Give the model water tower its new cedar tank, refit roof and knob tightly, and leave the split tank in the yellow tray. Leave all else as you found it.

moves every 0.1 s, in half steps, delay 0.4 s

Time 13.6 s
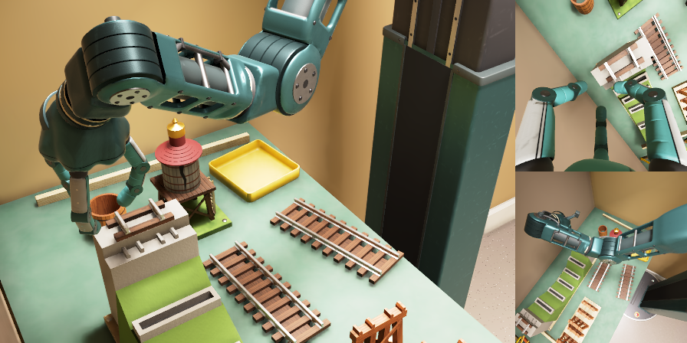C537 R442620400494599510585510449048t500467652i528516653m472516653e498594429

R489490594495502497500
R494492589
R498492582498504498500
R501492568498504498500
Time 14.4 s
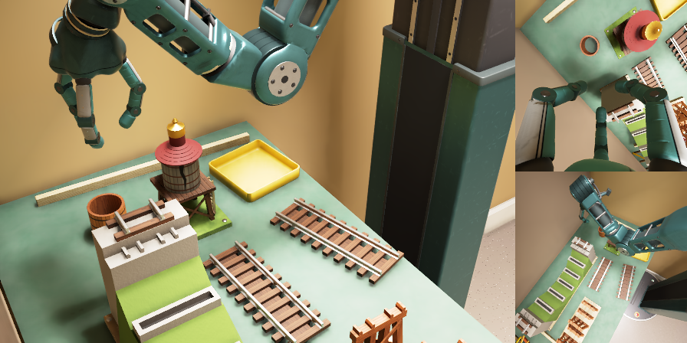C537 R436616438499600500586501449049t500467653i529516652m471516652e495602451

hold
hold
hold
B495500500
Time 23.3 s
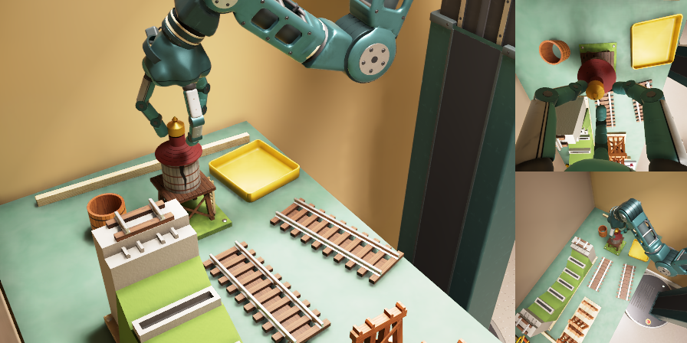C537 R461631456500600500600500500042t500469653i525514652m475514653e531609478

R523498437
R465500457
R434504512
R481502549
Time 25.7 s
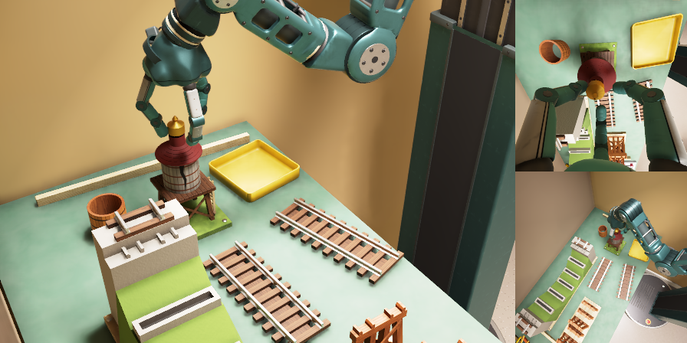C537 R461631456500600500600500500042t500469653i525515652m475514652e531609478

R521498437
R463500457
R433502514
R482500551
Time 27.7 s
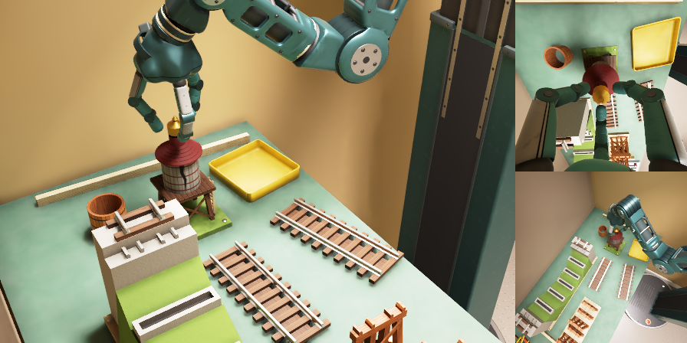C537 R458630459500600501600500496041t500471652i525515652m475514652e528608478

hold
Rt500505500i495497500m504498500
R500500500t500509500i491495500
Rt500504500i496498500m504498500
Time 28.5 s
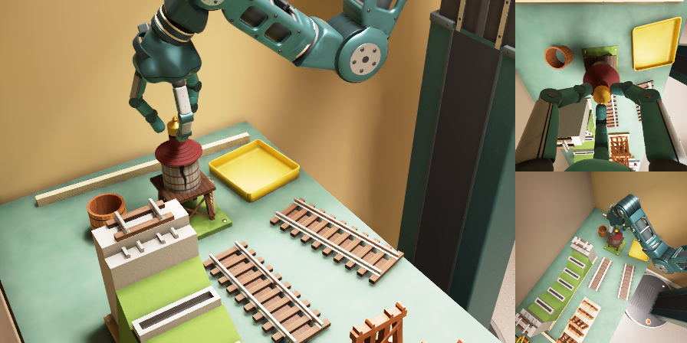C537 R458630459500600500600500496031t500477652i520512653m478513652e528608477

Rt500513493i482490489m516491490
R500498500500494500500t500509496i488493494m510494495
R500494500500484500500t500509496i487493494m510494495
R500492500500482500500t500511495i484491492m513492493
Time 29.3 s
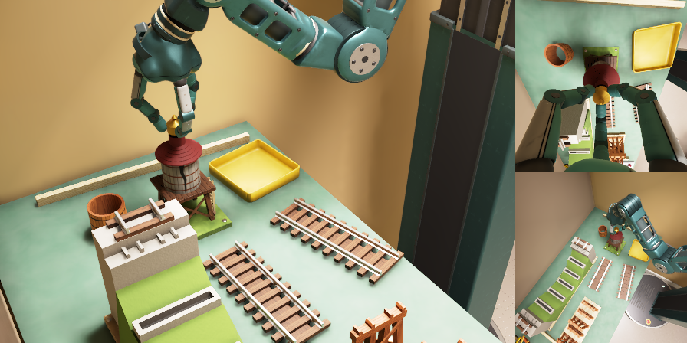C537 R458630459500600501600500504022t500480651i517510652m483510651e528608478

hold
hold
R502498502
hold
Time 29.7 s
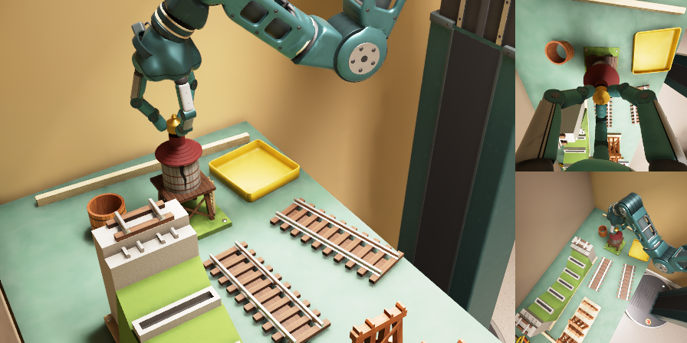C537 R458629459500600501600500507022t500481651i517510651m484509651e528608478

R502498500
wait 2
R500484500
R497472495
R484480480500498500500
R468502460500494500500t500514493i482489489m516491491
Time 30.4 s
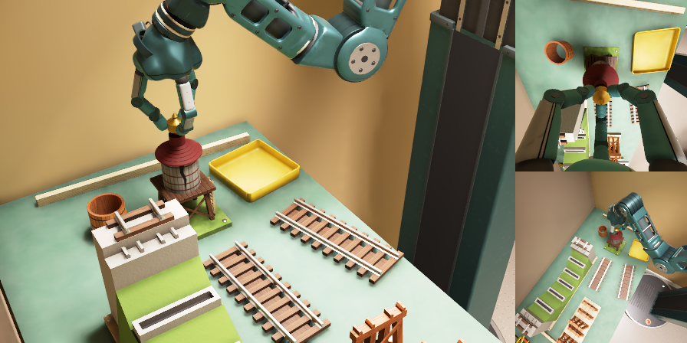C537 R458629459500600501600500507022t500481651i517510651m484509651e528608478

R456528443500492500500t500516492i480488487m518489489
R448546433498490500500t500518491i477486485m521488487
R446556430498490500500t500519490i476485484m522487486
R448562433500492502500m522487486
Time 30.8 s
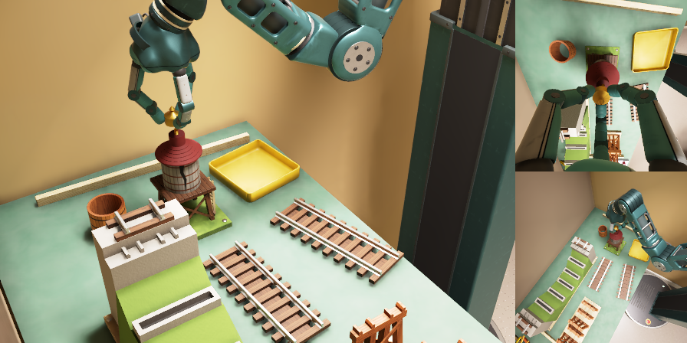C537 R457626457500600500600500507022t500481651i517510651m484509651e525607477

R456574443500494502500
R467586456
R480596473
R489600485
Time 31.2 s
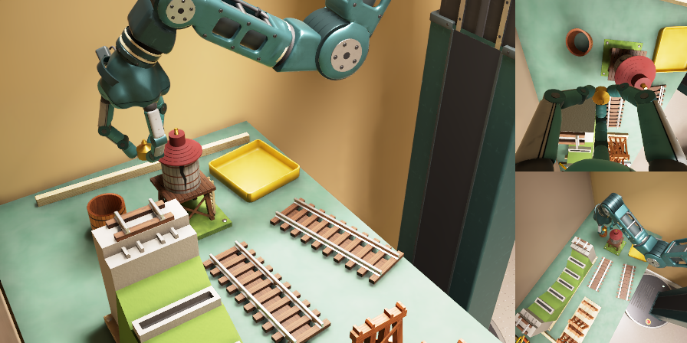C537 R447634444501600500599499514021t500481651i516510651m484509651e519603471

R495598495
R498592500500502502500
R500574502
R502556500
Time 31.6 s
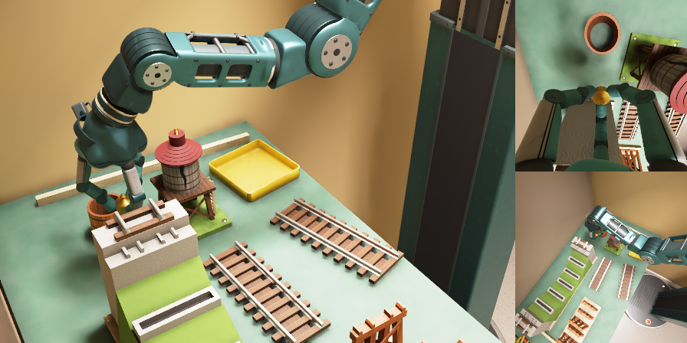C537 R439652434501600501599499517021t500481651i516510651m484509651e514600467

R502538500
R500524500
R500510502i477486485
hold
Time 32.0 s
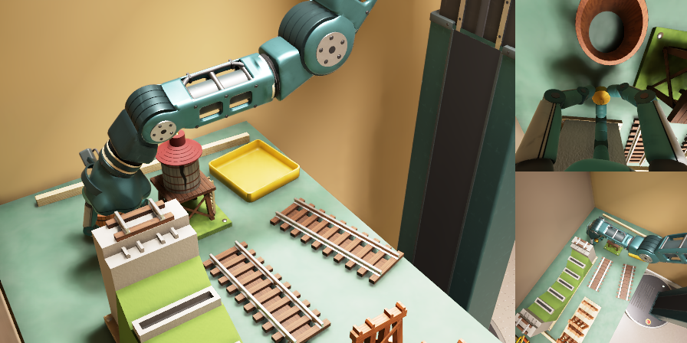C537 R438671433501600501599499516021t500481651i516510651m484509651e512598465

hold
hold
R500502500t500514493i482489489m517490490
R500500500t500505498i494496497m506496497
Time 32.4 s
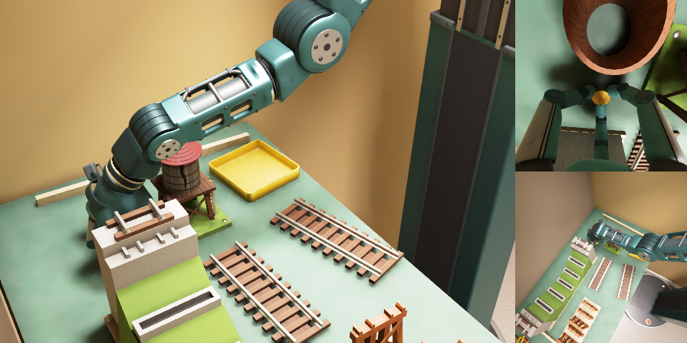C537 R438677433500600500599500516020t500482651i516509651m484509651e511597464

Rt500499500i501500500m499500500
Rt500499500
R500498500t500498500i501501500m499501500
R500494500t500498500i502501500m499501500
R500480500t500496500i503502500m497502500
R500460500
R500438500500502500500i503502500
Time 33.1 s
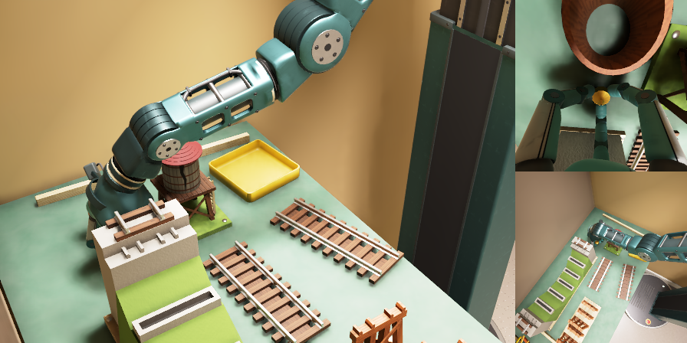C537 R438677433500600500599500516024t500480651i518510651m482510651e511597465

R500420500500504500500t500498500i503502500m498501500
R500404500500508500500t500498501i503502501m497501501
R500394500500510500500t500497501
R500388500500510500500m498501501
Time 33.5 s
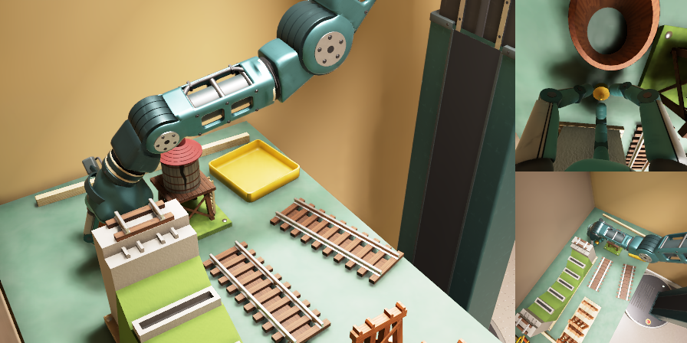C537 R438672433500600500599500516030t500476651i520512651m480512651e513598466

R503390505500510498500
R514398518500514498500
R527412535500516498500
R544436559500520498500
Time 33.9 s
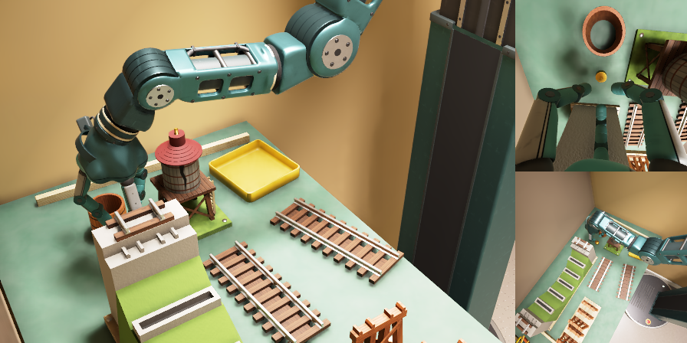C537 R439653433499600500599501511037t500474652i523514652m477513652e515600466

R558458577500522498500
R565474585500524498500
R563486582502524498500
R545506562502520498500
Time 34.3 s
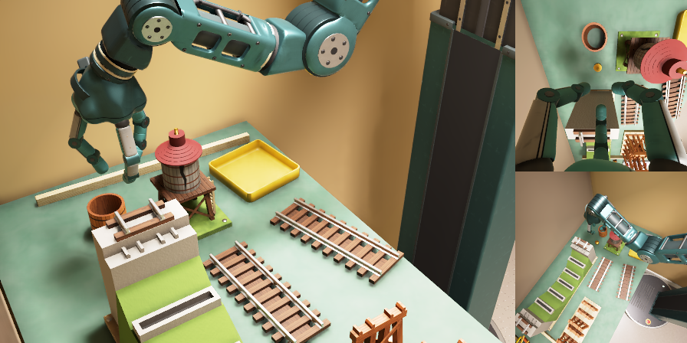C537 R442631437500600500600500501038t500472652i524514652m476514652e513599466

R528528537502516498500
R512542517
R503544505
R500540500500500500500
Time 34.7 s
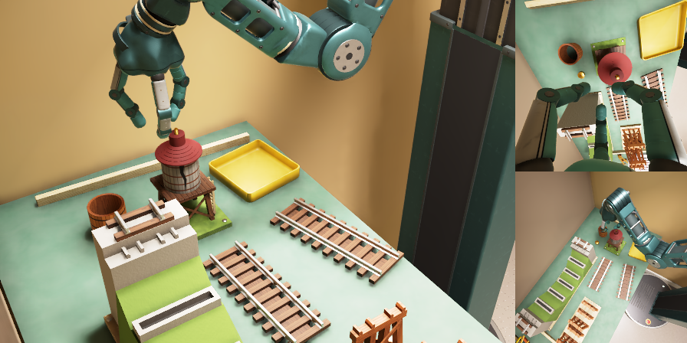C537 R455624454499600499599500484038t500472652i524514652m476514652e521605473

R500532500
R500518500
hold
hold
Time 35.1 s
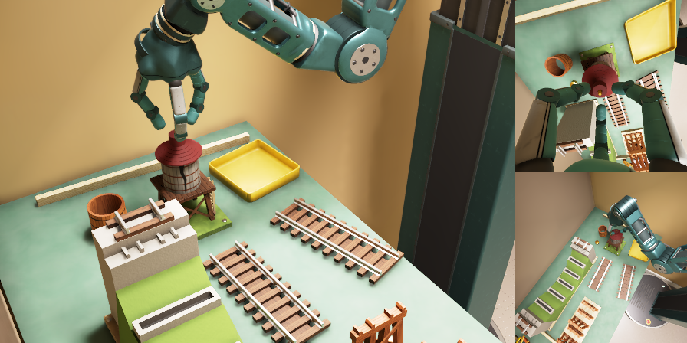C537 R459631459500600500597500477038t500472652i524514652m476514652e528608476

Rt500502500i498499500m502499500
Rt500505500i496498500m504498500
hold
Rt500505500i496498500m504498500
Rt500504500i496498500m504498500
Rt500504500i496498500m504498500
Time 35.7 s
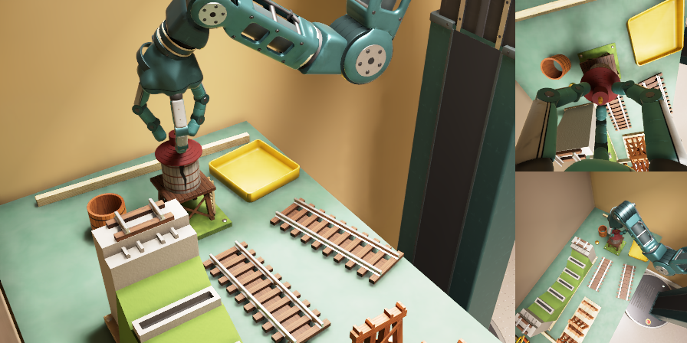C537 R458635459500600500597500477038t500473652i524514652m477514652e530608477

Rt500507497i490495496m509495496
Rt500516492i480488488m520489488
R500496500m519489489
R500480500i482490490
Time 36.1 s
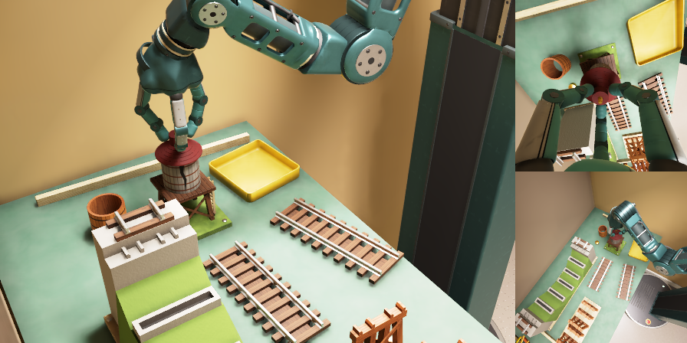C537 R458635459500600500597500477027t500479652i519511652m481511652e530608477

R500460500t500516492i480489488m520489488
R500442500m520488488
R499434504500502500500
R491440512500510500500
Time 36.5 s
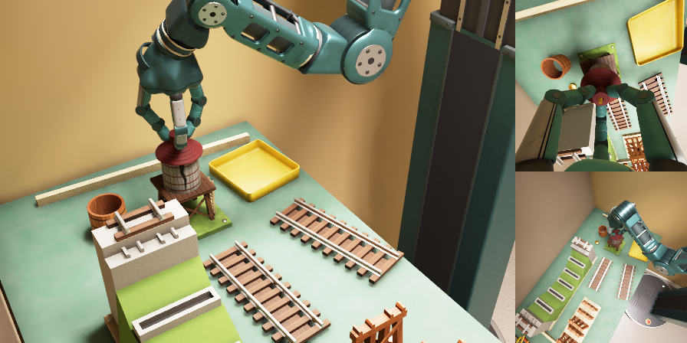C537 R458635459500600500597500477019t500482651i515509651m484509651e530608477

R479454528500520498500
R462486549500528498500
R448518566500534500500
R445542571500538500500
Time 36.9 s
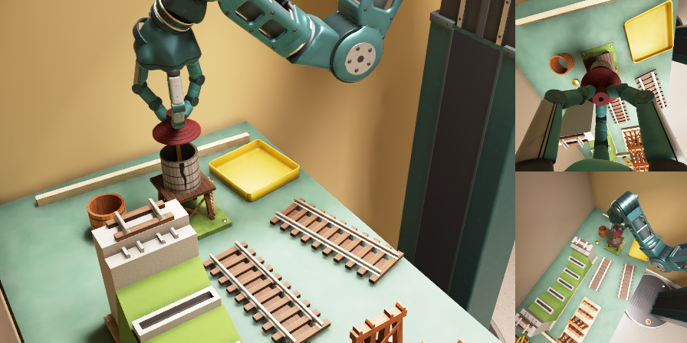C537 R458624459499600500597500477019t500482651i515509651m485509651e524606475

R448556568500538500500
R461578555502534500500
R474598535502530502500
R488608516502524502500
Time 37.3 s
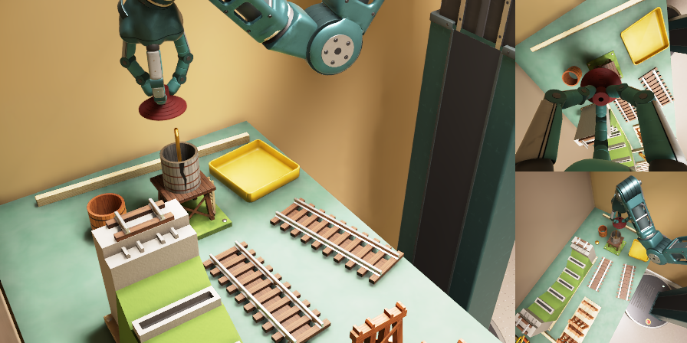C537 R451620469500600500591500458019t500482651i515509651m485509651e517603476

R497612505502518502500
R500610498500516502500
R500602498500514502500
R500584498500510502500
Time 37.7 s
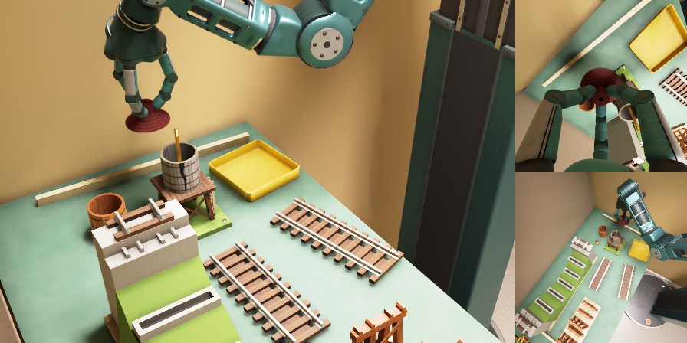C537 R442636481501600500577499437019t500482651i515509651m485509651e516603480

R500566500500506500500
R500544500
R500526500
hold
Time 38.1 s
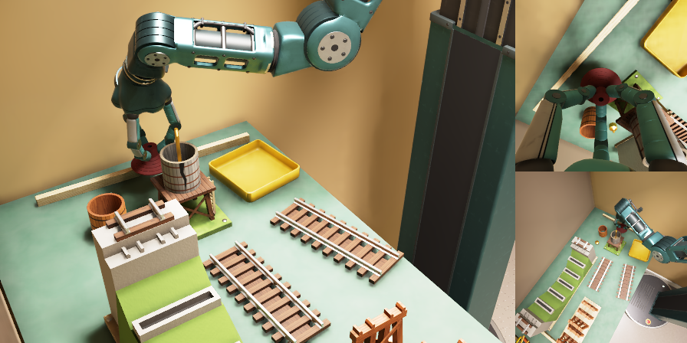C537 R441660481500600500569500427019t500482651i515509651m485509651e518604481

R502502500
hold
hold
Rt500512495i485491492m515491492
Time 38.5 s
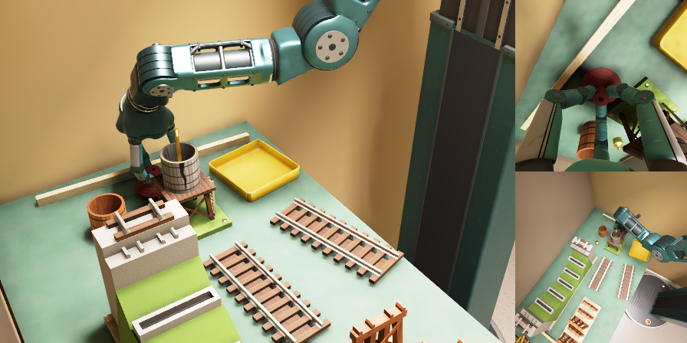C537 R441670481501600500566499425019t500482651i515509651m485509651e517604481

R500498500t500504499i495497498m505497498
Rt500499500i501500500m499500500
Rt500499500
R500498500t500498499i501501499m499501499
R500494500t500498499i502501499m498501499
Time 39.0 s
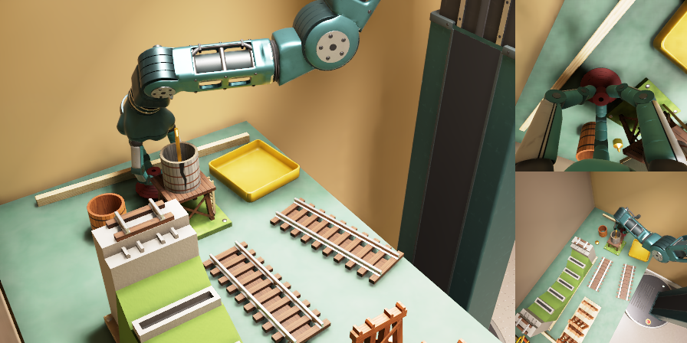C537 R442670481500600500567500425019t500482651i515509651m485509651e517604481

R500478498t500494500i506503500m495503500
R500458498t500488501i511506501m489506501
R500430498500496500500t500483501i515509501m485509501
R505408495500492500500t500481501i517510501m483510501
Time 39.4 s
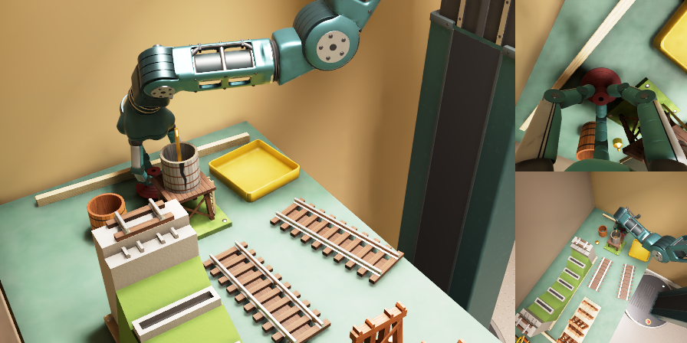C537 R442670481500600500567500425023t500480652i517510652m483510651e517604481

R514398483500486500500t500484500i515509500m485509500
R526400467500480500500t500490500i510506500m490506500
R538412449500474500500
R550426435500470498500
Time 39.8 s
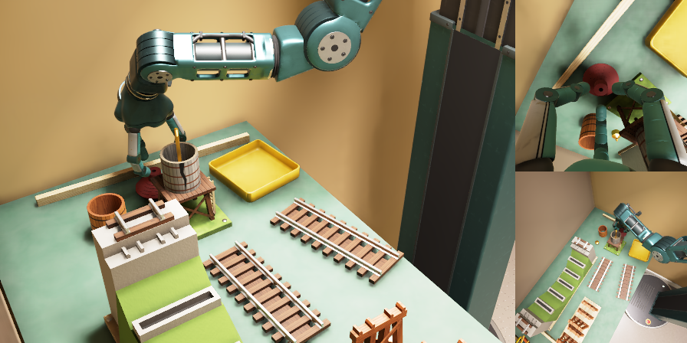C537 R442661481500600500567500426045t500468652i526515652m474515652e518604481

R554436426500468498500
R553448428500468498500
R539494447500476498500
R521540470498484498500
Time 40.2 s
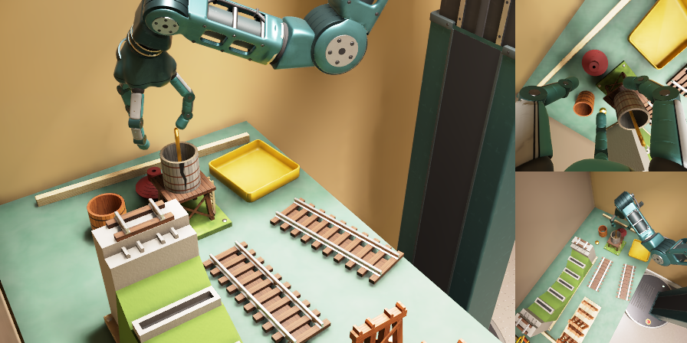C537 R447640474499600500577501436077t500453652i541523652m459523652e521605479

R509566488
R502572498
R500558502500500500500
R500538500
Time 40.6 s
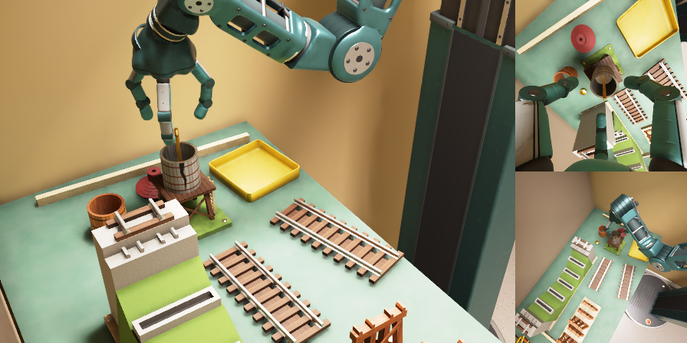C537 R457631461499600501589501454079t500452652i541524652m459524652e525607475

R500518500
R500506500
hold
hold
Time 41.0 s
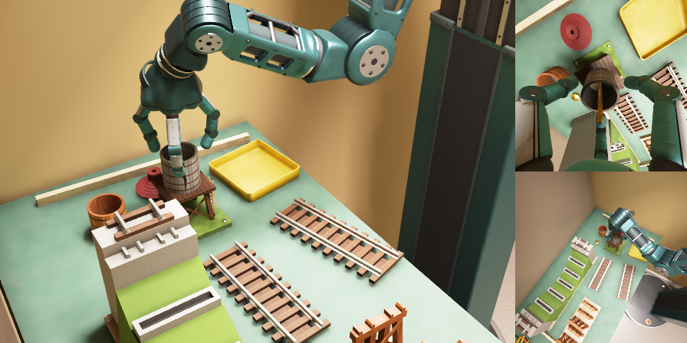C537 R458645459501600500590500457079t500452652i541524652m459524652e531609477

Rt500505500i495497500m505497500
Rt500511500i490495500m509495500
Rt500505500i494497500m506497500
Rt500516497i481489495m519489495
Rt500503500i498499500m502499500
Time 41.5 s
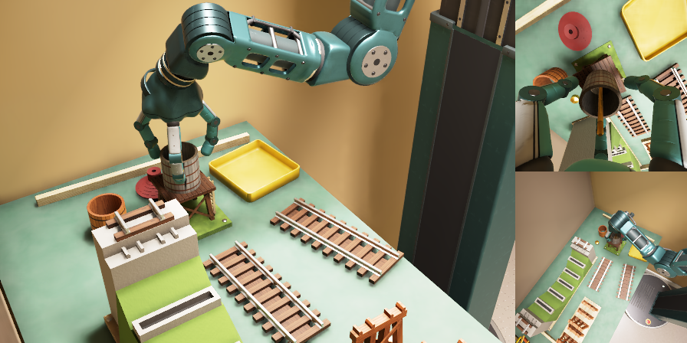C537 R458647459500600500590500457079t500453652i541524652m459524652e532609477

Rt500505499i494496499m506496499
Rt500513496i484491495m516491495
Rt500520493i476486490m524486490
R500490500t500518494i478487491m522487491
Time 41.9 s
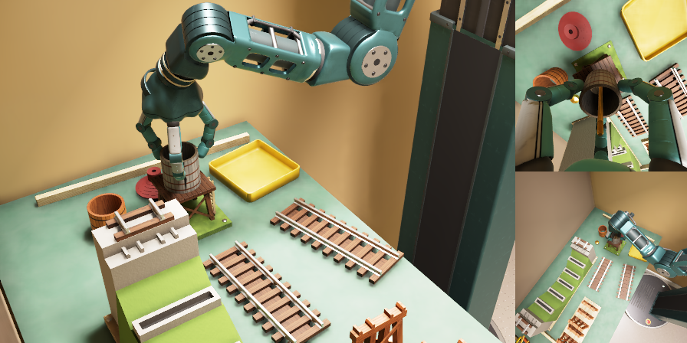C537 R458647459500600500590500457057t500463652i531518651m468518651e532609477

R500470500t500516495i480488492m520488492
R500444500t500514496i481489493m519489493
R500420500i482490494m518490494
R500404500t500513496m517490494
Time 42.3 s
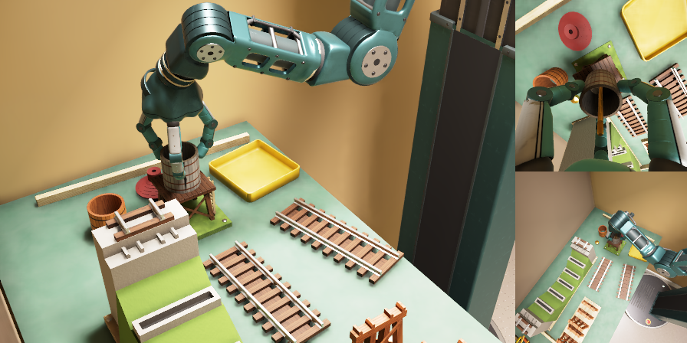C537 R458647459500600500590500457055t500464651i531518652m469518651e532609477

R500398500i483490494
R508416508500502500500t500512497
R521450523500504500500
R537494543500508498500
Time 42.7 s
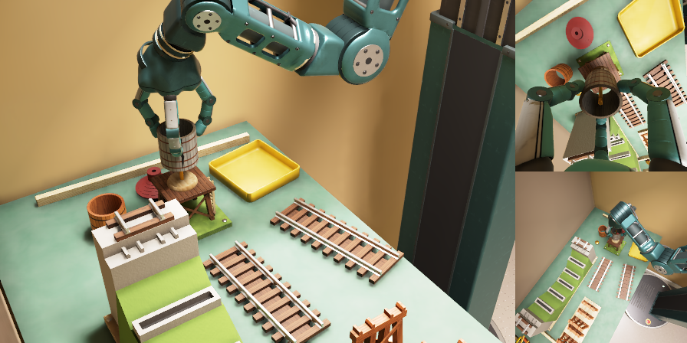C537 R458633459500600500590500457055t500464651i531518652m469518652e528608476

R552534561500512498500i484491495m516491495
R560558569500516500500
R564566572500518500500
R562566570500520500500
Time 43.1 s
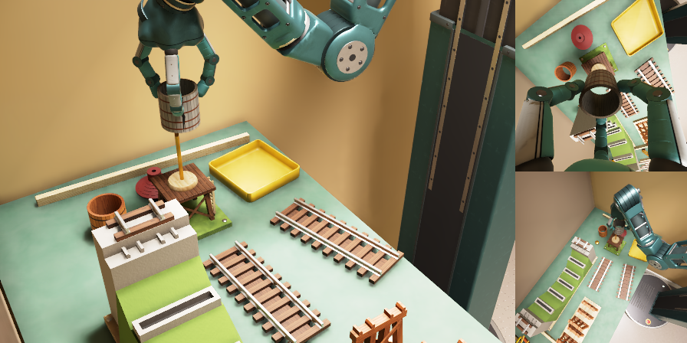C537 R461618462499600500589501455056t500463652i531518652m469518652e522605473

R560566569502520500500m516491495
R556572562502520500500
R548580552500518498500
R534580539500514498500
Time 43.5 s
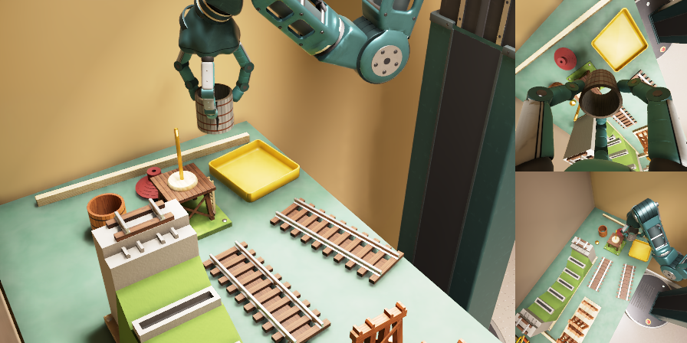C537 R474631477500600500583500445056t500464652i531518652m469518652e537611482

R519574523502508500500
R509562512502504500500
R503544505t500511497i485492495m515492495
R500524500
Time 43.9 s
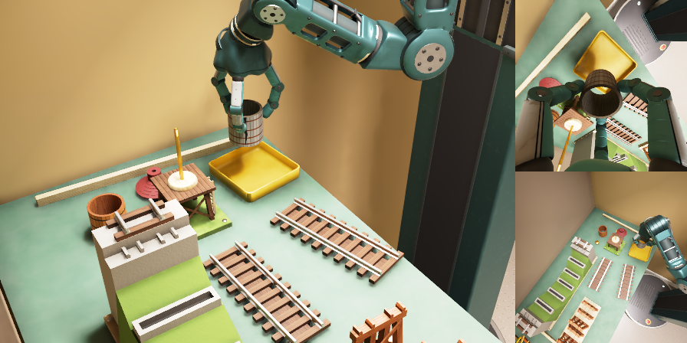C537 R485647490501600499575499434056t500464652i531518652m469518652e557613488

R500510500
R500502500
hold
hold
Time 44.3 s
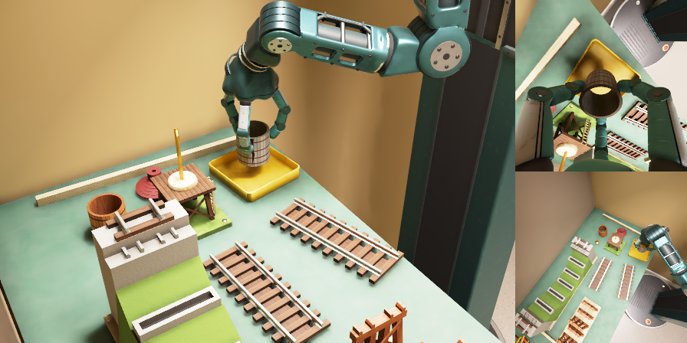C537 R487658492501600500573500432056t500464652i531518652m469518652e564613489

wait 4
R498512500i484492495m516492495
R498524500
R500530500
R502528500
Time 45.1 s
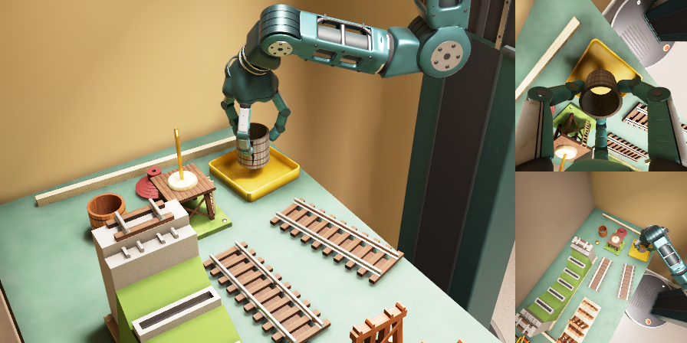C537 R487659492500600500573500432056t500464652i531518652m469518652e564613489

R502524500
R500516500500500502500
R500508500
hold
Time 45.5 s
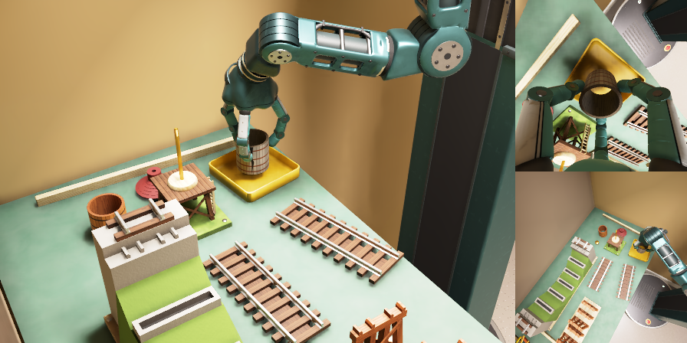C537 R487663492500600500573500432056t500464652i531518652m469518652e564613489

hold
Rt500506499i492496498m508496498
R500500500t500501500i499500500m501500500
Rt500499500i501500500m499500500
